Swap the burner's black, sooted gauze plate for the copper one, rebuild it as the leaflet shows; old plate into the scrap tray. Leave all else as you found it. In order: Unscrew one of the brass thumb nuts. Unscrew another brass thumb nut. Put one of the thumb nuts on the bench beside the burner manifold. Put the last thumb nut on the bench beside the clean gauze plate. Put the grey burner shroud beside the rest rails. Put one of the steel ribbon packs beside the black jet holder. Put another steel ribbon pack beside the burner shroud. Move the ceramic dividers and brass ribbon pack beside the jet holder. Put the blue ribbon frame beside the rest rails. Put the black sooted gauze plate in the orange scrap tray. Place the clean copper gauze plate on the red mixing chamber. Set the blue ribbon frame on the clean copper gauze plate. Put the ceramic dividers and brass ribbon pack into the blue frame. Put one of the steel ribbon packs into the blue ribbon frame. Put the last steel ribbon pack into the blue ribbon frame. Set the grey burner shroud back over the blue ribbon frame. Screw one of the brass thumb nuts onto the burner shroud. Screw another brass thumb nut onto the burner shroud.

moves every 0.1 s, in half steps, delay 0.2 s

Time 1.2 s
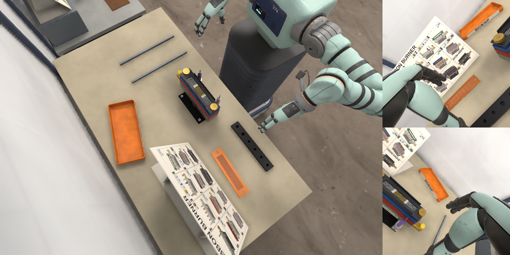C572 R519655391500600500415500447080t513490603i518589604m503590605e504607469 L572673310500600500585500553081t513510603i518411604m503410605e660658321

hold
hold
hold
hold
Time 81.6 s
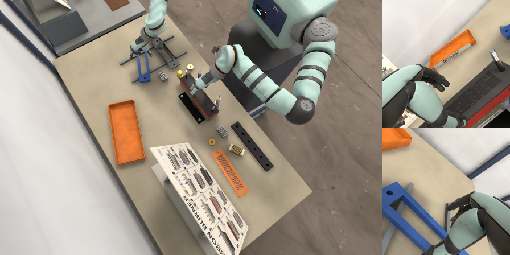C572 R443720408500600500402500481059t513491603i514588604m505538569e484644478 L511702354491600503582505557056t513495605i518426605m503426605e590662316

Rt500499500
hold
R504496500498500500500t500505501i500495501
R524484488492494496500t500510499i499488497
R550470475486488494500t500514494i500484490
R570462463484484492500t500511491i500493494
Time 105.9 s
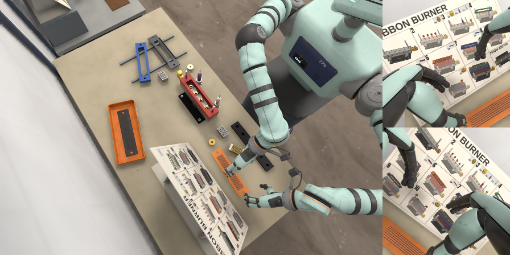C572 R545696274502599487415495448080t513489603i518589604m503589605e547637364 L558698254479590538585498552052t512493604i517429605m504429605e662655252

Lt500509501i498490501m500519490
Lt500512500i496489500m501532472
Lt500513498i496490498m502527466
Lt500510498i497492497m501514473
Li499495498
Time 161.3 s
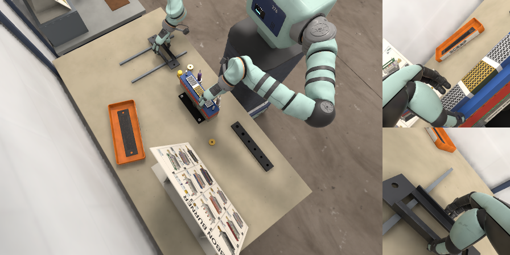C572 R468729424500600500419500442047t512510605i518569605m503569605e484644501 L519701342495600500583504556045t512490604i518432605m504432605e603656312

R506448496 L515448432500510498500
R510422490e514452502 L521476408500510498500
R516406478 L523514402500512498500
R524402464 L519546408498510498500e542516496
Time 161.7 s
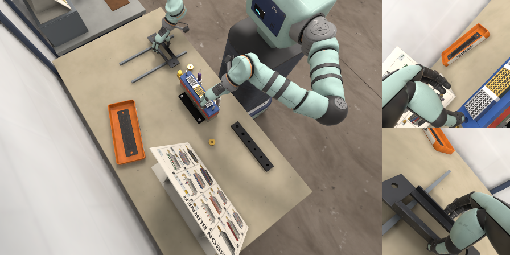C572 R468722424500600500419500442047t512509605i518569606m503569605e486638502 L521690331496600501586503551045t512489604i518432605m504432605e613651311

R533410452 L515572422498510498500
R537420442 L513588440498510500500
R541428434 L510600458498510500500
R545436428 L506602474498510498500
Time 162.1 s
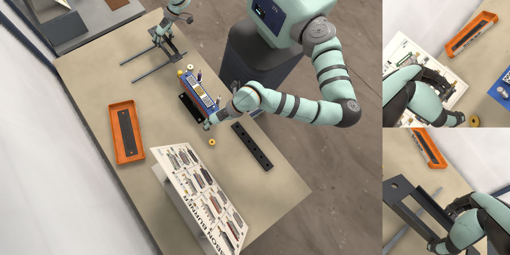C572 R473703415500600500418500442047t512509605i518569606m503569605e488628496 L524701312498600501590501543045t513489604i518432605m504432605e621657311

R549444425 L504590486498510498500
R551452423 L502572496498510500500
R551460423 L502538502500506500500
R553466421498502500500 L502508504500502500500
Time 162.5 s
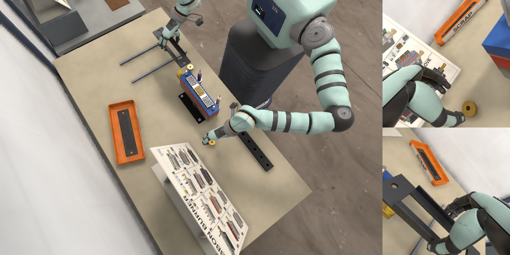C572 R483691399500600500418500442047t512509605i518569606m503569605e491621480 L525722306500600500593500536045t513489604i518432605m504432605e621666311

R555470419 L502498504
R553478419
R553484417
R553490417
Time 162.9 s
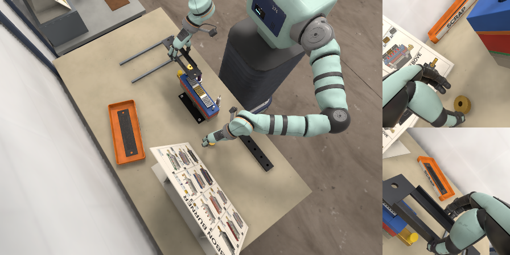C572 R495685380500600500418500443047t512509605i518569606m503569605e497618461 L526726306500600500594500534045t513489604i518432605m504432605e621667311

R553500419
R551512423
R539524440
R524530462
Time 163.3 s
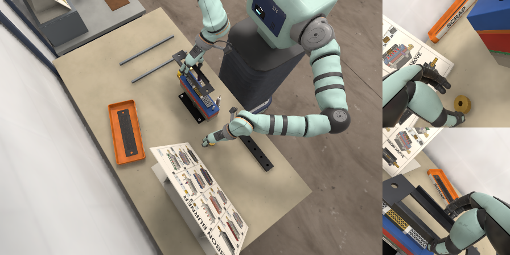C572 R506685361500600500418501443047t512509605i518569606m503569605e506621442 L526726306500600500594500534045t513489604i518432605m504432605e620667311

R510520486
R502504500
hold
hold
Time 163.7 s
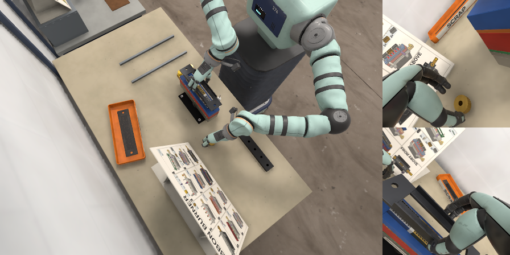C572 R511691353500600500418500443047t512509605i518569606m503569605e509625437 L526726306500600500594500534045t513489604i518432605m504432605e620667311

hold
hold
R500494506 L500496504
L500496506
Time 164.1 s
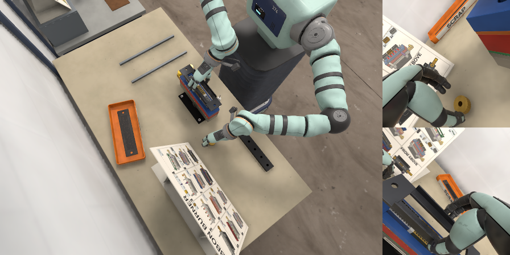C572 R511691353500600500418500443047t512509605i518569606m503569605e509625437 L526726306500600500594500534045t513489604i518432605m504432605e620667311

R500494506
hold
hold
hold
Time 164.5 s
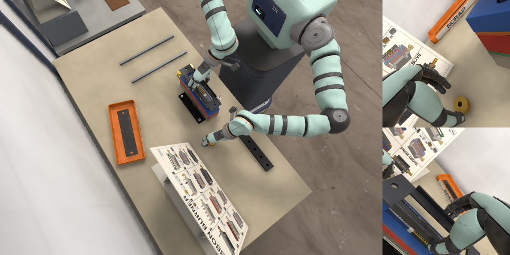C572 R511691354500600499418500443047t512509605i518569606m503569605e509625437 L525726307500600500594500534045t513489604i518432605m504432605e620667311

R500500504
R500506504500502502500
R502506504
R502502504
R502502504
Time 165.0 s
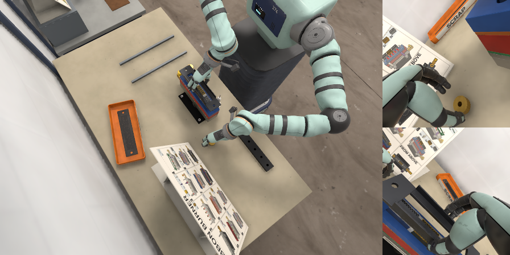C572 R511693354499600500417499444047t512509605i518569606m503569605e509626436 L525726307500600500594500534045t513489604i518432605m504432605e620667311

R500502504
hold
hold
R502494502
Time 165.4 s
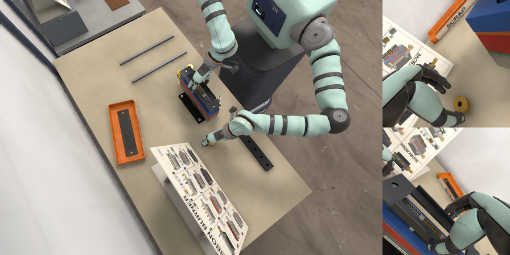C572 R510694354499600500418499443047t512509605i518569606m503569605e509627436 L526726307500600500594500534045t513489604i518432605m504432605e620667311

hold
R502496504
R502502504
R502508502
R502512502
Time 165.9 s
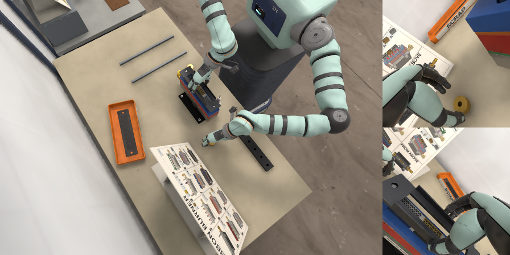C572 R511695354499600500417499444047t512509605i518569606m503569605e509627436 L526726307500600500594500534045t513489604i518432605m504432605e620667311

R502510504
R500506504
R498502504
R500498502
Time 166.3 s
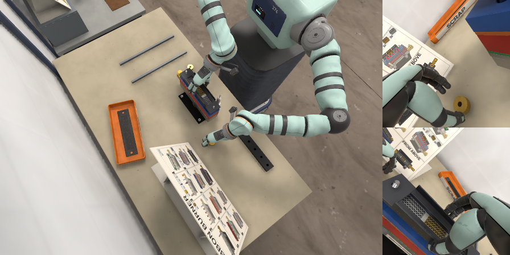C572 R511698354499600500418499443047t512509605i518569606m503569605e509629435 L525726307500600500594500534045t513489604i518432605m504432605e620667311

hold
R502494500
R504494502
R504496504
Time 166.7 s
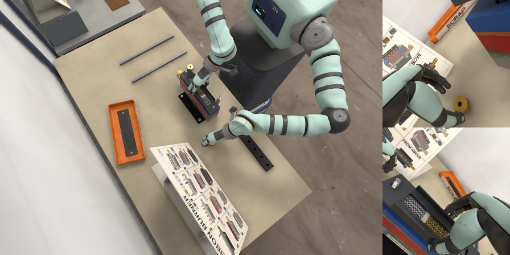C572 R511699353499600500417499444047t512509605i518568606m503569605e509629435 L526726307500600500594500534045t513489604i518432605m504432605e620667311

R504496504
R504496506
R502496506
R498496504
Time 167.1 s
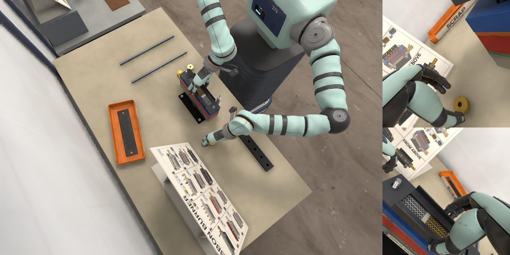C572 R511699354499600500417499444047t512509605i518568606m503569605e509629435 L525726307500600500594500534045t513489604i518432605m504432605e620667311

hold
hold
R500498502t502516498i499491499m501494499
R502498502t500505500i500497500m500498500
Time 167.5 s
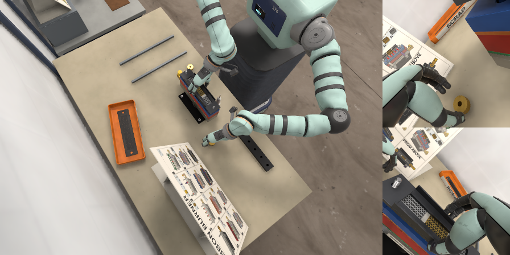C572 R511699354499600500417499444047t512509605i518568606m504569605e509629435 L526726307500600500594500534045t513489604i518432605m504432605e620667311

Rt500499500i500501500m500501500
Rt500499500i500501500m500501500
Rt500498500i500502500m500502500
Rt500498500i500502500m500502500
Rt500495500i500506500m500505500
Rt500493500i500508500m500507500
Ri500506500
Rt501497500
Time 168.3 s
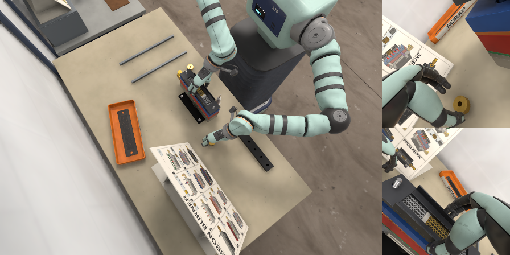C572 R511699354499600500418499443057t512504605i518574606m503574606e509629435 L526726307500600500594500534045t513489604i518432605m504432605e620667311

R500494504
R500480504
R500464508500502500500t500502500i500499500m500498500
R496456536500508500500t500507500i500493500m500492500
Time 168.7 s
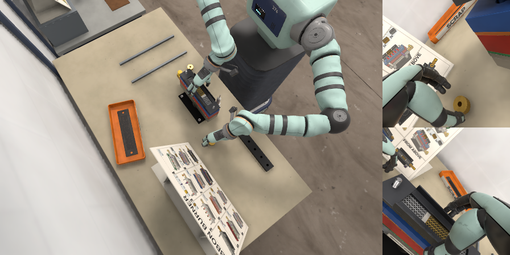C572 R511699354499600500418499443066t513500605i518578606m503578606e509628435 L526726307500600500594500534045t513489604i518432605m504432605e620667311

R489458566500512500500t500511500i500490500m500490500
R483466590500514500500t500502500i500500499m500500499
R481478602502516500500t500508500i500496500m500498500
R481494606502516500500t500502500m500497500
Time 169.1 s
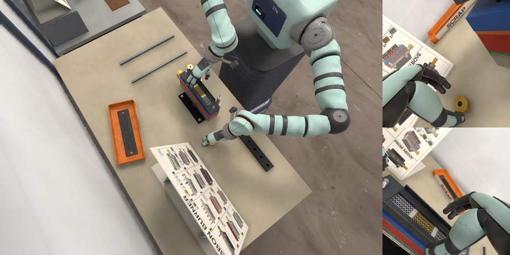C572 R509690363499600499414499449051t513507605i518571606m503570606e506620445 L526726307500600500594500534045t513489604i518432605m504432605e620667311

R481510606502516498500t500503500i500495500
R483530600502516498500t500503500i500497500m500498500
R485552590502516500500t500512498i500493499m500496499
R487572572502516500500t500501500i500498500m500499500
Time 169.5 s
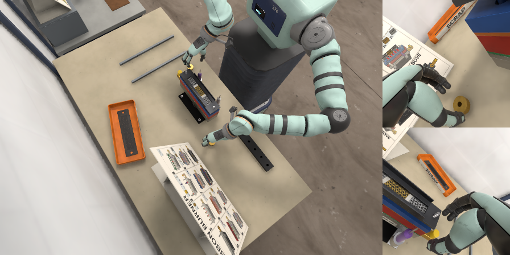C572 R505691385500600499409499459045t513510605i518568605m503568605e500616460 L526726307500600500594500534045t513489604i518432605m504432605e620667311

R489586558502518500500t500497500i500501500
R494594540502518500500
R498596526500516500500i500502500m500501500
R500584516500514500500
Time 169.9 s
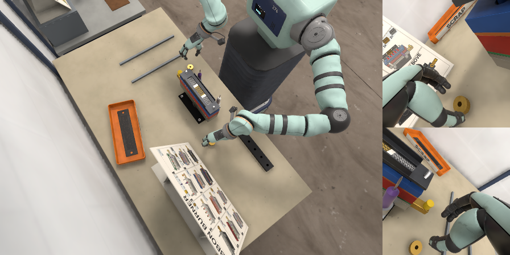C572 R502708399499600500404499471041t513513605i518566605m503567605e495624459 L526726307500600500594500534045t513489604i518432605m504432605e620667311

R500566510500514500500
R500536506
hold
R502498504
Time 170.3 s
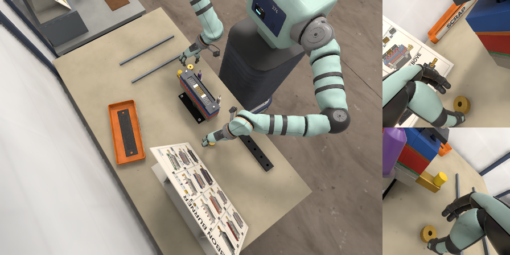C572 R502725402500600500402500481044t513511605i518567605m503568605e493634453 L525726307500600500594500534045t513489604i518432605m504432605e620667311

hold
R500500502 L502500504
R500514502 L502514504
R502530502500502498500 L502528506
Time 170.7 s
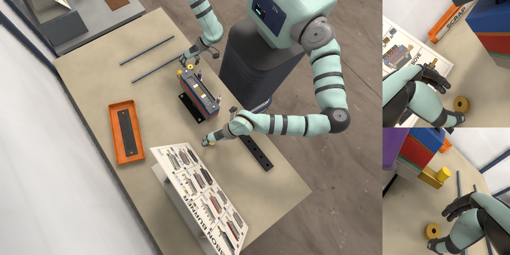C572 R502726402500600500402499481044t513511605i518567605m503568605e493634453 L526726307500600500594500534045t513489604i518432605m504432605e620667311

R502530502 L502526506
R502520502500500500500 L502518502
R502508504 L502508502
hold
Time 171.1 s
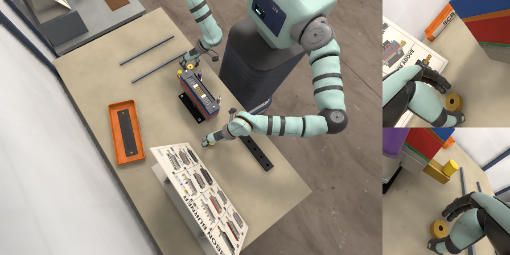C572 R502732402500600500402500482044t513511605i518567605m503568605e492639451 L526732307500600500594500534045t513489604i518432605m504432605e620670311

hold
Rt500503500i500497500m500497500 Lt500497500i500503500m500503500
Rt500509500i500492500m500492500 Lt500491500i500508500m500508500
Rt500512500i500488500m500488500 Lt500488500i500512500m500512500
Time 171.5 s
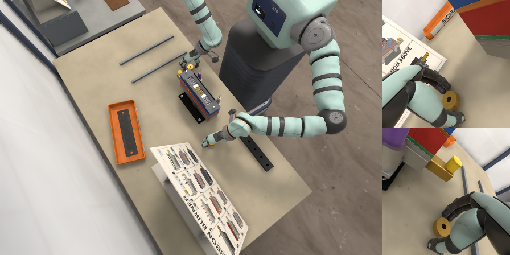C572 R502732402500600500402500482044t513511605i518567605m503568605e492639451 L526732307500600500594500534044t513489604i518432605m504433605e620670311

Rt500503500i500498500m500499500 Lt500497500i500503500m500502500
Rt500508498i500495499m500498499 Lt500495499i500504499m500502499
Rt500499500i500499500m500496500 Lt501490498i500507498m500503499
Rt500505499i500495499m500496499 Lt501485496i499510497m500506498
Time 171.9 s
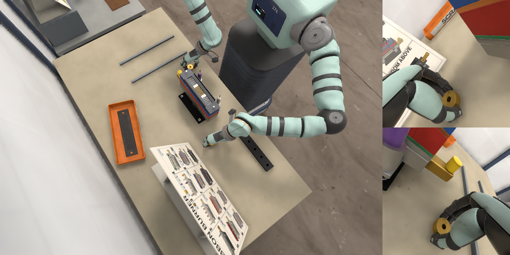C572 R502732402500600500402500482028t513519605i518559605m503560605e492639451 L526732307500600500594500534028t513481604i518441606m504441605e620670311

Rt501508498i500493498m500497499 Li499509498m500505499
R500496502t501510497 Li499509498
R500490502t501510498m500498500 L502488504i500510498
R502478502500498500500i499494499 L502476504
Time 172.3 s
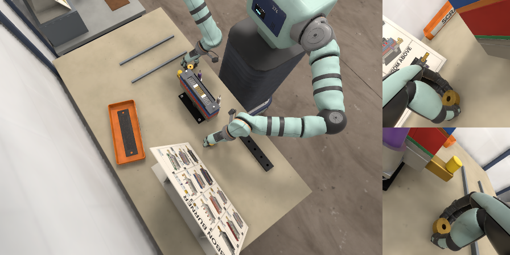C572 R502733402500600500402500482023t513521604i518557605m503557605e492639451 L526733307500600500594500534022t512477604i518442605m504443605e620670311

R502452500500486500500m500497499e496472526 L500454504500496500500
R500428498498476500500 L500430508500490500500
R498414492498472500500t501510498i500492498m500496499 L500414516500488500500
R496410482500470500500t501512497i500491498 L502408524500488498500
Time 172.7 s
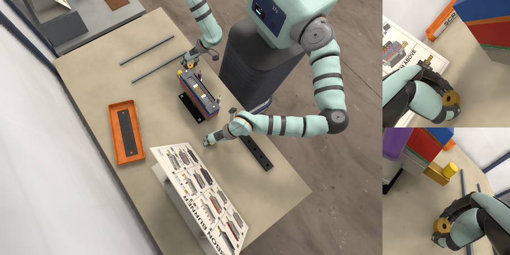C572 R502725401500600500403500475022t513522604i518557605m503557605e492632456 L526726307500600500593500536022t512478604i518443605m504443605e621666311

R494408470500468500500t501513497i500490498 L500406532500486498500
R494410460500470500500t501513496 L498410540500486500500
R491418450500470500500t501514496i499490497m501495498 L497418552500488500500
R489426442500470500500 L497424562500488498500
